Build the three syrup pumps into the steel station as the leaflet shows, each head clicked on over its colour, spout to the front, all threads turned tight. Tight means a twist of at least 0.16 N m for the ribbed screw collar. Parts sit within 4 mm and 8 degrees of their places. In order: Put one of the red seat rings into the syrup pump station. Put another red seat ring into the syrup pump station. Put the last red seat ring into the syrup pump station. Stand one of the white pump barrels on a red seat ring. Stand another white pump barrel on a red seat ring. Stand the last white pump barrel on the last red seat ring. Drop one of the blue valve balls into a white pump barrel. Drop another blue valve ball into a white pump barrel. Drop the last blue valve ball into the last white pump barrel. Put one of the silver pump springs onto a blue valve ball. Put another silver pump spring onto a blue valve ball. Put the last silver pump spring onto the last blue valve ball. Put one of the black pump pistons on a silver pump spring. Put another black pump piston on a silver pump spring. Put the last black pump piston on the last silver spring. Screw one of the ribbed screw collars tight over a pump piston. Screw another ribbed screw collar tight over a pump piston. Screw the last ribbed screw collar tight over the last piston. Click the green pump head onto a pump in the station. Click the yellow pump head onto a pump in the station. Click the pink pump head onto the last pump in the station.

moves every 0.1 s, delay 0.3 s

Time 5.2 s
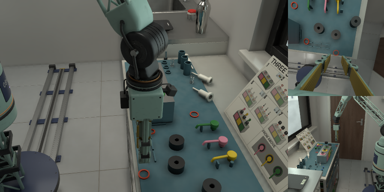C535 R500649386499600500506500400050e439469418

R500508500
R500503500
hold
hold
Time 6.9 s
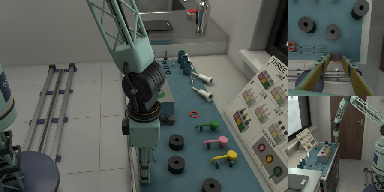C535 R500669386500600500501500400050e447482413

R500500500500500500460
hold
R500500500500500500460
hold
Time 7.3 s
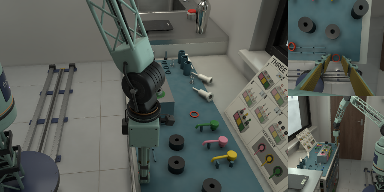C535 R500669386500600500500500400041e447482413

hold
hold
hold
hold
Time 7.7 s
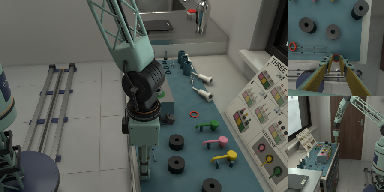C535 R500668387501600500500500400002e447481414

hold
R500494498500501500540
R500488497500501500540
R501487496500502500540
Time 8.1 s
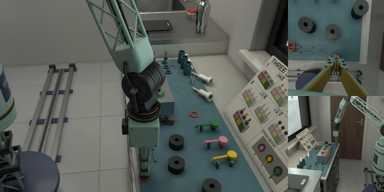C535 R500669386500600500500500400000e447482413

R501491496500502501540
R500495497500502501540
hold
hold
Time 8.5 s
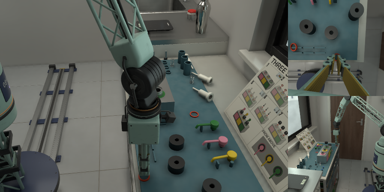C535 R500664385500600500497500400024e445479413

hold
R500500500
hold
hold
R500508500
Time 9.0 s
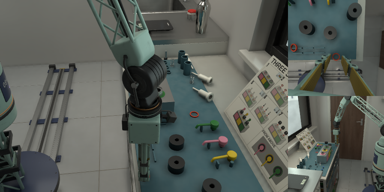C535 R500664384500600500496500400049e445479413

R500514500
R500515500
R499509500
R500504500
hold
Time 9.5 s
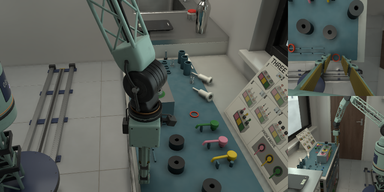C535 R500668384499600500496500400049e447482412

hold
R500500500500499500460
R500500500500499500460
R500500500500500500460
R500500500500500500460
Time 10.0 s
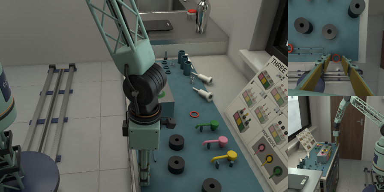C535 R500669384500600500497500400049e447483412

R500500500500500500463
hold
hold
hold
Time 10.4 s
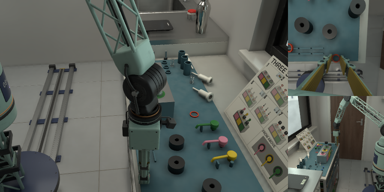C535 R500669384500600500497500400036e447483412

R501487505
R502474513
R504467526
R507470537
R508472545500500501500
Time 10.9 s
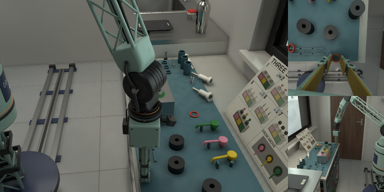C535 R500664387500600500497500400036e445478415

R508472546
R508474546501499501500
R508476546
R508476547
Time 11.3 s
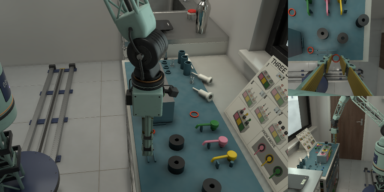C535 R503651405501600498497498400037e443467430

R508477548
R508478548
R508479548
R509480548
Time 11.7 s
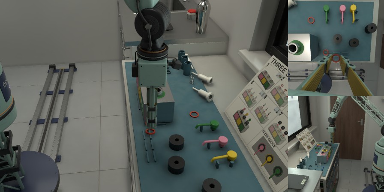C535 R507640425500600498498498400036e442458445

R509481549
R509485550
R508489548
R507498538502499500500
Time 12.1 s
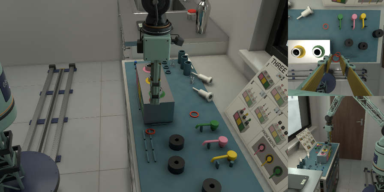C535 R510631446500600498498498400036e439453459

R505507526
R503511512
R501509503
hold
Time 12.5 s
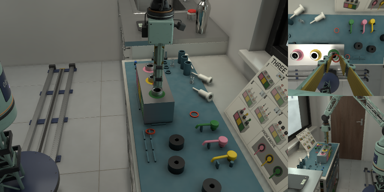C535 R513630463500600499499499400036e440452469

hold
R499500500
hold
hold
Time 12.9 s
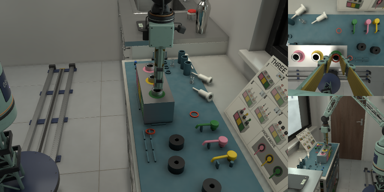C535 R513632464500600500498500400036e441454469

hold
R499506500
R498512500
R498512500
R499507500
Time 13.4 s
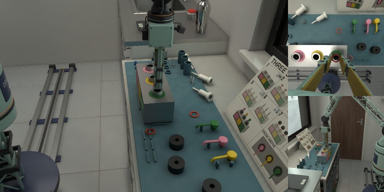C535 R513632464500600500498500400036e442454469

R500503500
hold
hold
R500500500500500500512
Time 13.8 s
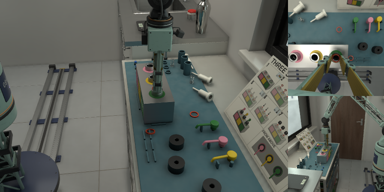C535 R512636464500600500498500400036e444456469

hold
hold
hold
hold
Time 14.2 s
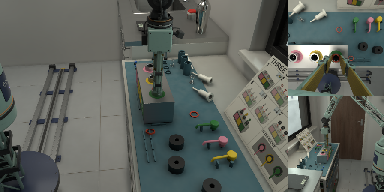C535 R512636464500600500498500400042e444456469

hold
R500487497499506500497
R499475492498513501500
R498475479498522502500
R498488466497529503500
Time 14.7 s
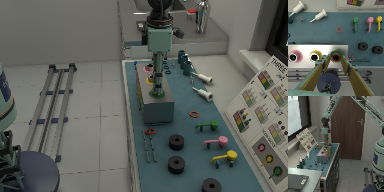C535 R513635463500600500495500400048e443455469

R497504461497532504500
R496515463496533504500
R496526467495533503500
R496533471495532503500
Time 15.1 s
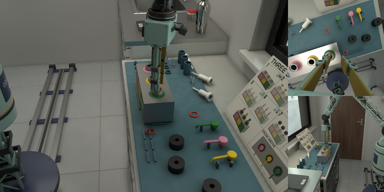C535 R511628451496600497456496410045e440453463

R496537479496528503500
R496540487496523502500
R496537494497513500500
R496530498
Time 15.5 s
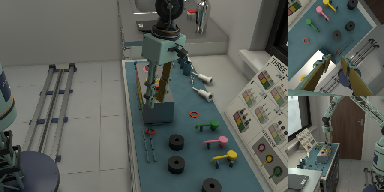C535 R510642439488599496421488440045e449464455

R497519499
R499508500
R499503500
R500503500
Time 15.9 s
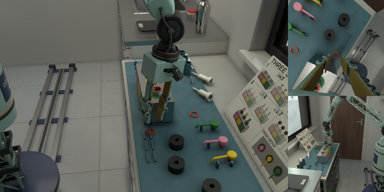C535 R508655437487599495414486450045e455473453

R500503500
R500503500
R500503500
R500503500
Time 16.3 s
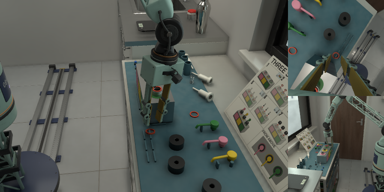C535 R508656437488599495414487450045e455473453

hold
hold
hold
hold
